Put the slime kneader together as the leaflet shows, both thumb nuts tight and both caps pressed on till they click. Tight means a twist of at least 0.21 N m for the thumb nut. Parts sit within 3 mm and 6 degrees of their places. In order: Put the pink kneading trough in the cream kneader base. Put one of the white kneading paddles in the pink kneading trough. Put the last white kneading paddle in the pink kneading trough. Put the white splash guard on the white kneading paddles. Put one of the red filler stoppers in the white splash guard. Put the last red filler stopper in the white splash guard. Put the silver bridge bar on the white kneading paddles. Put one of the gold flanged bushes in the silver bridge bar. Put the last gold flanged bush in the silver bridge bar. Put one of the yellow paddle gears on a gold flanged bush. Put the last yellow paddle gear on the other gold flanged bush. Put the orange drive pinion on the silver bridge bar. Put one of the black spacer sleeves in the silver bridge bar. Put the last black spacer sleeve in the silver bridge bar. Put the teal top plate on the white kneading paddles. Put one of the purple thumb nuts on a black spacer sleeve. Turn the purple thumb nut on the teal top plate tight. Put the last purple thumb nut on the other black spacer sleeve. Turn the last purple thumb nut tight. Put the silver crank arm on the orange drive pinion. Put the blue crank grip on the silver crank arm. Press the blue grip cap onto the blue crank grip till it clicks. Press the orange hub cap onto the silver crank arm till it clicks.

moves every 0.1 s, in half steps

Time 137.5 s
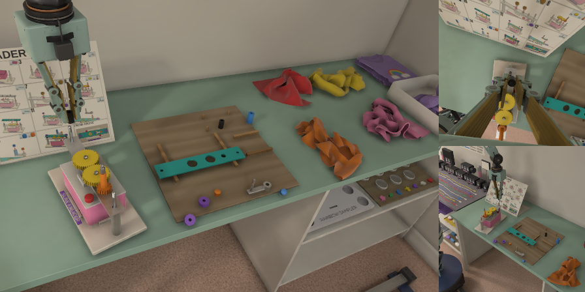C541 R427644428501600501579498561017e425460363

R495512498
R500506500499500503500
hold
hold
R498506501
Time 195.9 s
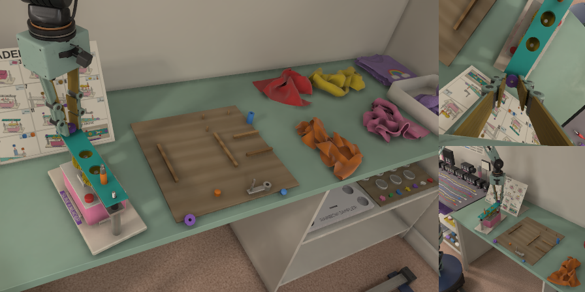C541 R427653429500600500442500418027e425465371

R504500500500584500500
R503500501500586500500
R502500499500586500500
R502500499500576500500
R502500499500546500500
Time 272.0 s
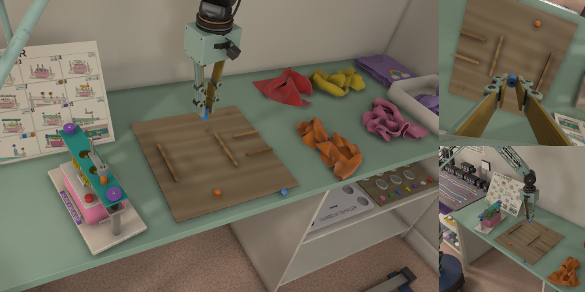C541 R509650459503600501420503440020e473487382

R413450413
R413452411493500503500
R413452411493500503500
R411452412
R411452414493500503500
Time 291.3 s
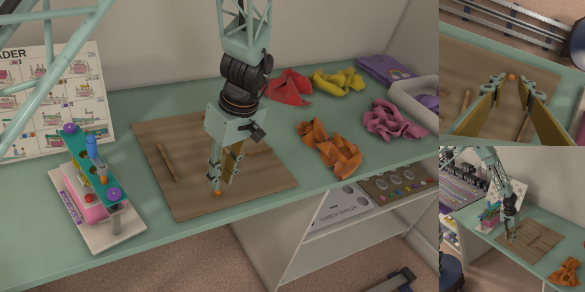C541 R526678417499600499420499440032e495489372

R498516501
hold
hold
hold
R500508500
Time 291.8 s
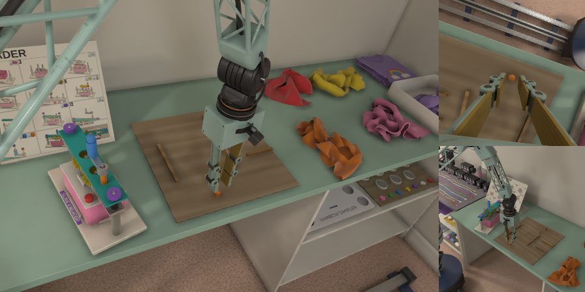C541 R526679417500600500420500440032e495490373

R499518503
R499534503
R498540501
R500536500
R501524502
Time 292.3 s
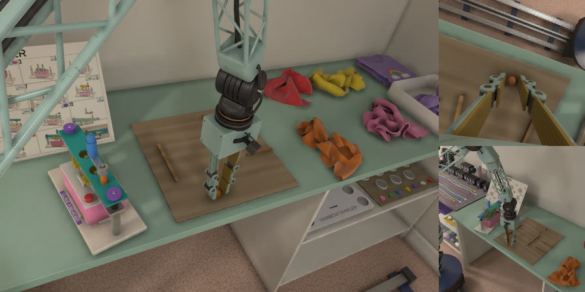C541 R526687417500600500420500440032e497495376

R500510500
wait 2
R500500500500500500468
hold
R500500500
hold
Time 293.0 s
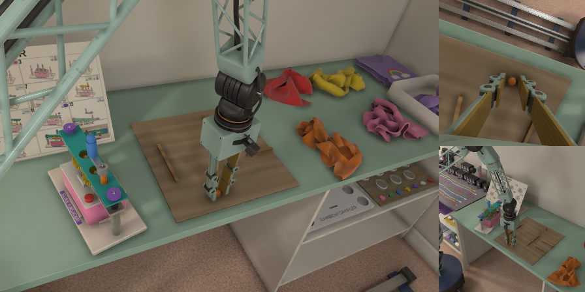C541 R526688417500600500420500440032e498496377

hold
hold
hold
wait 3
R500488500
R497472499
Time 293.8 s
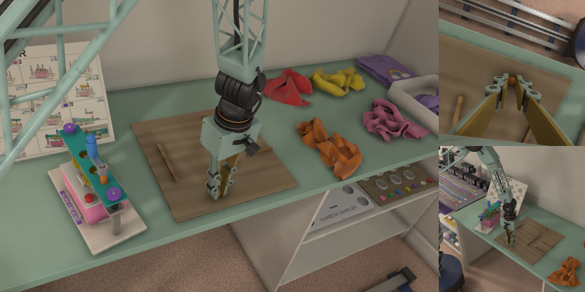C541 R526688417500600500420500440017e497496377

R490446495
R477426490
R454410479
R433404470
R417408463
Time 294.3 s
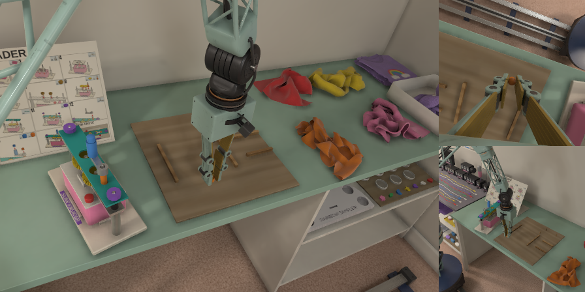C541 R517669413501600501420502440017e487479367

R409414458497500503500
R403422458
R399426455
R397432454
R393436451496500506500
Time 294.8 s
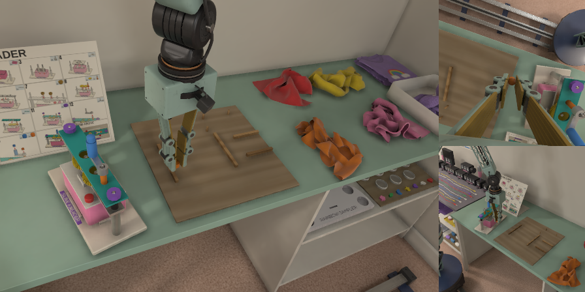C541 R493648403502600502420503440017e466459352

R391440450
R393446449
R399456453
R409466458
R425478466
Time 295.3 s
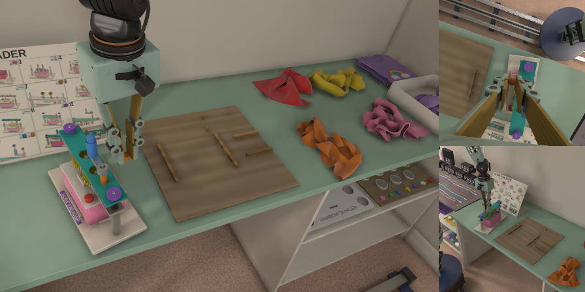C541 R467635391502600501420502440017e447447337

R442490473
R465504486
R483512494
R495512498
hold
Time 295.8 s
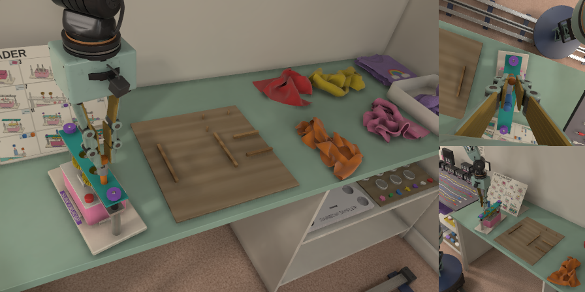C541 R458636387500600500420500440017e443446336

R500500500
hold
hold
R498506505
R495510508
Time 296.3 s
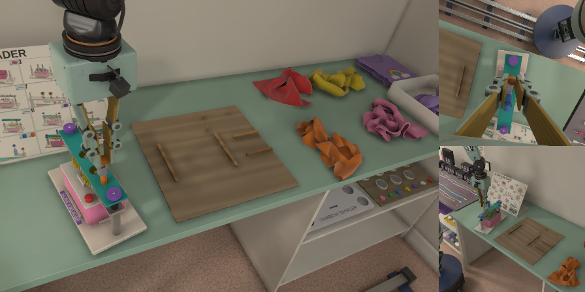C541 R458636387499600500420499440017e443446336

R493512509
R494512507
R495512504
R499512503
R500512500
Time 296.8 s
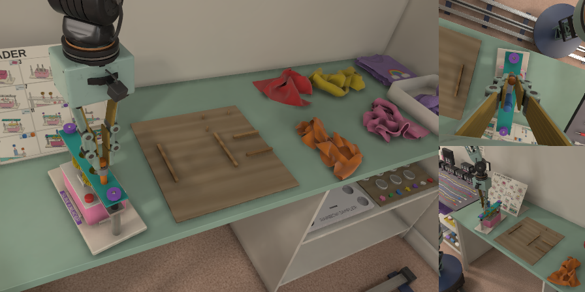C541 R457639389500600500420499440017e443448340

R500514500
R500512500
R500508500
R500504500
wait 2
R500508500
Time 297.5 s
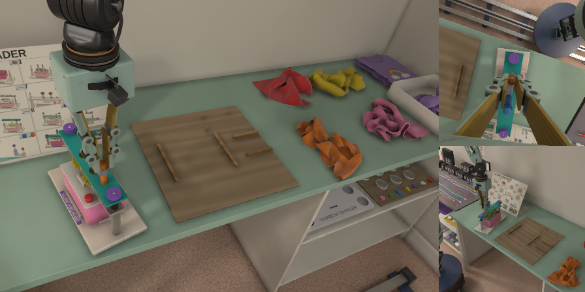C541 R457641389499600500420500440017e444449342

R500510500
R500512500
R500514500
hold
hold
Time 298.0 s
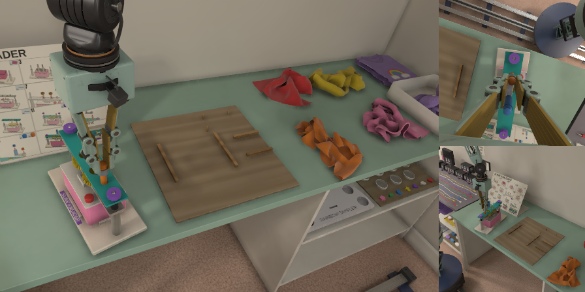C541 R457642389500600500420500440017e444449343

R500506500
R500500500
R500494500
R500488500
hold
hold
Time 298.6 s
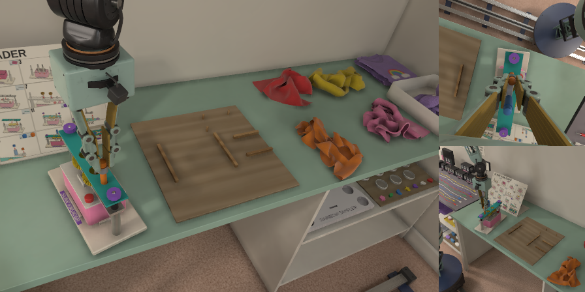C541 R457640389500600500420500440017e444448341

hold
hold
R500502500
R500504500
R500506500
R500506500500500500512
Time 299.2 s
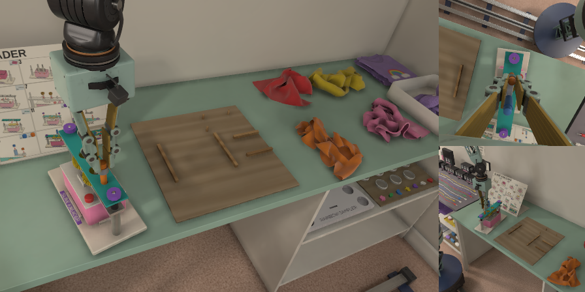C541 R457641389499600500420499440017e444449342

R500504500
hold
hold
hold
R500490500
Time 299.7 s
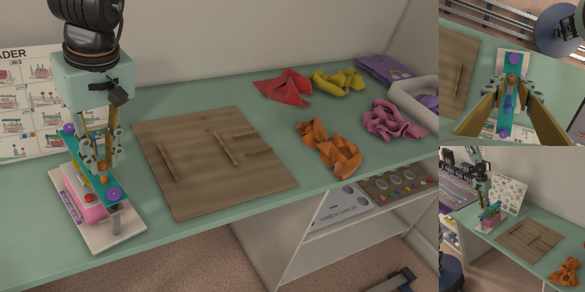C541 R457641389499600500420499440029e444449343

R500478500500500500540
R502462495500500500540
R507450491500500500532
R513434482
R517422478
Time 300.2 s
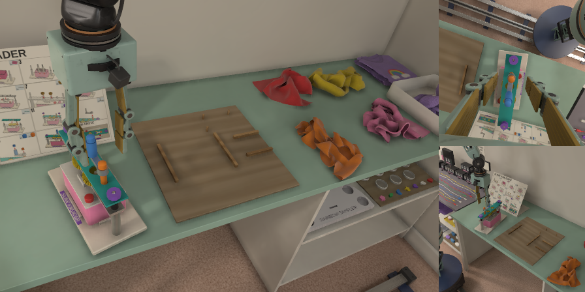C541 R459629386500600501420500440070e442443331

R517426478
R514440482
R508460488
R506476493
R504490499497500499500
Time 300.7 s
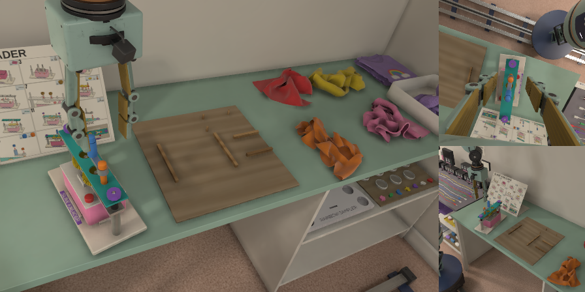C541 R461617383499600501420500440070e439438315

hold
hold
hold
hold
hold
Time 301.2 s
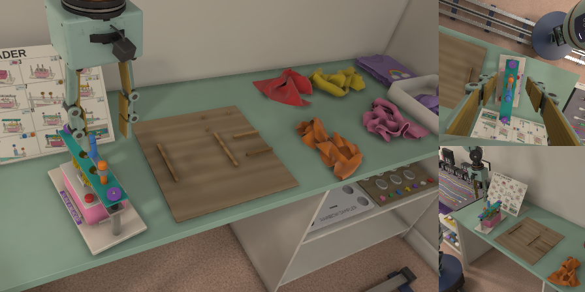C541 R461617383500600500420500440070e439438316

hold
hold
hold
hold
